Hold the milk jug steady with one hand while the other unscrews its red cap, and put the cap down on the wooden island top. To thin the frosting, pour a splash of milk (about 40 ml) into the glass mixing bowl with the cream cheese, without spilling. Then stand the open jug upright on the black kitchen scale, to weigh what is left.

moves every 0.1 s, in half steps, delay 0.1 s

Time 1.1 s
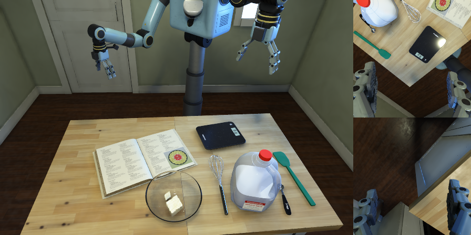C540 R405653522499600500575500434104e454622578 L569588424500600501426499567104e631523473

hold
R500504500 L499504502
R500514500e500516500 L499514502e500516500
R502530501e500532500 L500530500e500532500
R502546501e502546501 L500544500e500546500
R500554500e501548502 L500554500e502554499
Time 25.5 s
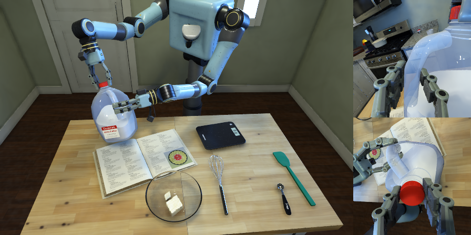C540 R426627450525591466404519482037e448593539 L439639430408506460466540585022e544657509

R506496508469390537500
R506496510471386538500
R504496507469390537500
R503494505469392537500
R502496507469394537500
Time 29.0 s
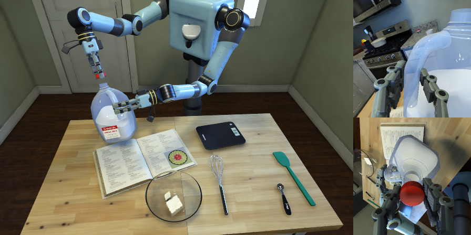C540 R424618454526591467457542580037e445590539 L439639430408507461467539586022e545657508

hold
R504494507
R506494508
hold
hold
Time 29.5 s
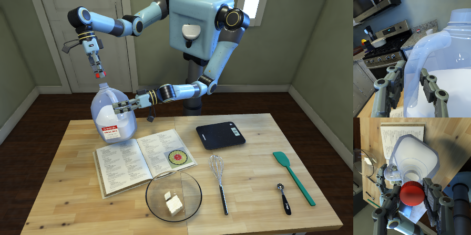C540 R424618454526591467457542580037e446592539 L439639430408507461467539586022e545657508

hold
R500522506503500503500 L526492495502494501500
R497550512505502505500 L552496483499488496500
R495582517508504508500 L583496469496480491500
R492600521512506509500 L598490458496476493500
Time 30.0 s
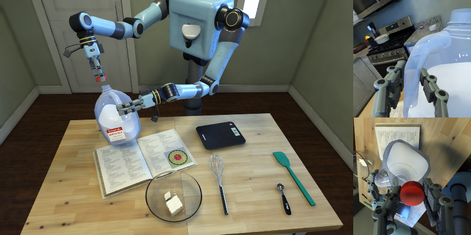C540 R423627456523592469457538582037e447598540 L448641426412511455463543583022e550659508

R491612525514506510500 L606478452496472493500
R486612527512508509500 L605472449496472493500
R486610529511510511500 L601462447495470495500
R486610529510510511500 L598456445494468498500
R490610530510508511500 L598450444494468500500
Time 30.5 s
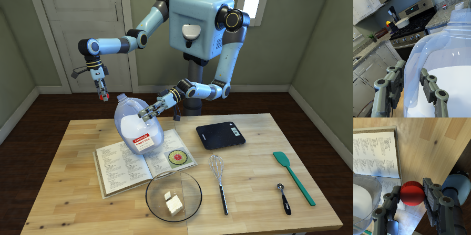C540 R420656462514597479460525588037e450612543 L473636412427516434448550570022e565661502

R491610533509508513500 L596450443496468501500
R495610536509506513500 L596446443495468503500
R496608538509504513500 L598446444497466503500
R499598535507502512500 L600448444497466505500
R500586529506502510500 L601452447497464505500
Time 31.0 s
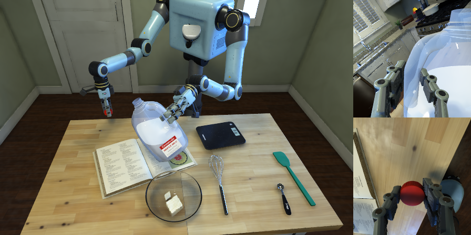C540 R418684470503599486462514591037e455625547 L497626397448516416432551552022e579656492

R501568519 L605456449496464507500
R501554511501502502500 L609464455498462508500
R500542506 L614472460500460508500
R501534504 L617482467500460508500
R499524504 L618492476498460508500
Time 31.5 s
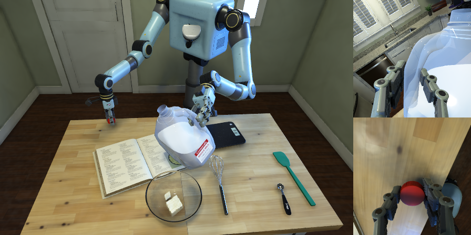C540 R418698472501599488463511592037e454625548 L523621386476515404416547528022e593650484

R499516504 L620504487498460506500
L618516499499460504500
R500502506500500500523 L614524508499462504500
L601530517497466503500
L589532524498470501500
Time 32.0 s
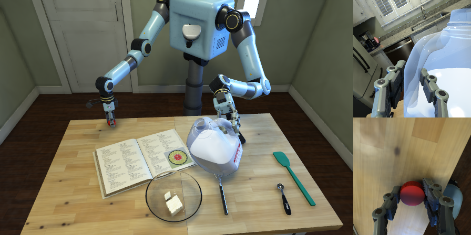C540 R418700472501599488462511592037e453623547 L551628384506515401411545501022e608645485

L573528528498476499500
L561522527498480499500
L546514523498486499500
R501502504 L534508520498490499500
L520498512496494501500
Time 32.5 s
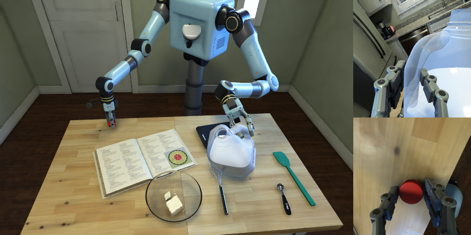C540 R418700472501599488462511592058e453623547 L565636389521516403412547489022e617643489

L511490507
hold
hold
L498488506496498499500
L499488504494500500500
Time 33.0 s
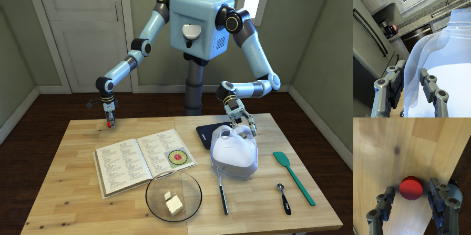C540 R418700472501599488462511592059e453623547 L566636390523515404413548487022e617643489

L499490504494500500500
hold
hold
L498488506495500503500
hold
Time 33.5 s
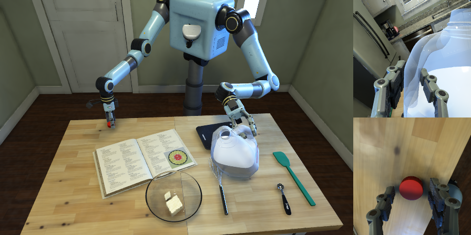C540 R418700472501599488462511592059e453623547 L566636390523513403413548486022e617643490

hold
L498490506498500501500
hold
R499490504498500499515 L495488503498500499500
R499470502 L488488499500498492500
